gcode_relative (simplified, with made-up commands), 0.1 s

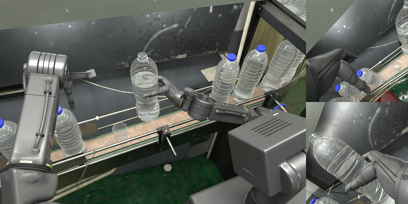R 545 87 1187, 31 95 0, 95 -31 0, 75, tips 12 -3 105, 16 86 105, 2 83 106, -12 83 103, -24 88 85. L 487 330 1312, 0 0 -100, -100 0 0, 81, tips 13 10 103, 18 -89 104, 3 -90 105, -11 -90 102, -24 -88 86. Camera -32 289 1842, 59 -24 -77, -37 -93 0

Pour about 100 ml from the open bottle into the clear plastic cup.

T1 G91 G1 X-4.4 Y5.1 Z0.5 A0.3 B1.5 C1.1 S60.0
